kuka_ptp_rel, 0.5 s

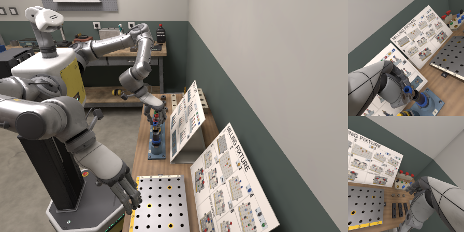R joints 45 133 -61 109 -82 44 -141, 413 -617 294, 0 0 -100, 81 -59 0, 104, tips 9 -10 133, 25 112 135, 7 113 135, -11 113 131. L joints 107 20 -86 97 -113 70 -92, 512 -178 192, 0 -1 -100, -95 32 -1, 17, tips 16 -33 134, 25 -66 136, 7 -68 135, -11 -60 132. Torso joints 688. Base. Camera 524 -953 735, 8 83 -55, 100 -10 0

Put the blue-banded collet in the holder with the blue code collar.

L: PTP_REL {A1 -1.73, A2 -1.56, A3 -1.67, A4 -0.49, A5 -2.30, A6 -0.66, A7 1.27}
L: GRIP(2.1)
